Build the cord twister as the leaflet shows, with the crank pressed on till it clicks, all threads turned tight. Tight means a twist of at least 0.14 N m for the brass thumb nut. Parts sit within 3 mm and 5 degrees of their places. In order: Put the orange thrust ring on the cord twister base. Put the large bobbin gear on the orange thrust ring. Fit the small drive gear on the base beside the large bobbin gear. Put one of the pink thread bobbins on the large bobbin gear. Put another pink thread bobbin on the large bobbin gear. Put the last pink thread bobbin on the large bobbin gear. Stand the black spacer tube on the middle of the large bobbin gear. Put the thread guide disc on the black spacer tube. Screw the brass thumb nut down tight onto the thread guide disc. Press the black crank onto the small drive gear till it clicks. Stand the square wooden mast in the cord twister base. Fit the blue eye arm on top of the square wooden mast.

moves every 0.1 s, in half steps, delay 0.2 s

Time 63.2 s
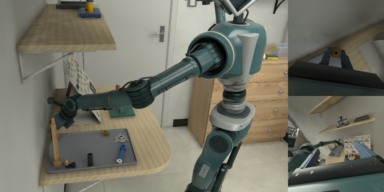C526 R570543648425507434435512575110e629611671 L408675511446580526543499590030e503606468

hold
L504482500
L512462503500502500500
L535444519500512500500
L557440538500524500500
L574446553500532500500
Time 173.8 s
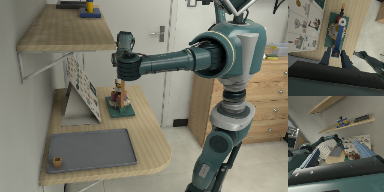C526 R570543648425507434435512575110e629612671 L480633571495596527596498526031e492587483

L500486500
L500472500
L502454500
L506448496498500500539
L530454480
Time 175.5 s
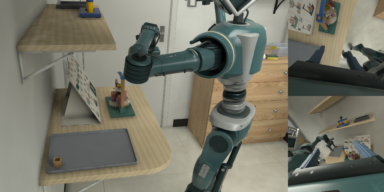C526 R570543648425507434435512575110e629612671 L506619552493596526597500526070e499582465

hold
hold
hold
hold
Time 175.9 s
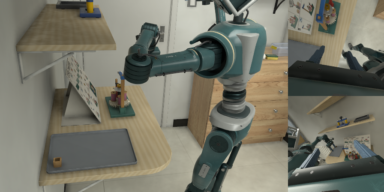C526 R570543648425507434435512575110e629612671 L506619552494596526597499526070e499582465

hold
hold
hold
hold
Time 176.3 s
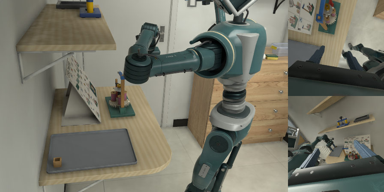C526 R570543648425507434435512575110e629612671 L506619552494596526597499526070e499582465

done
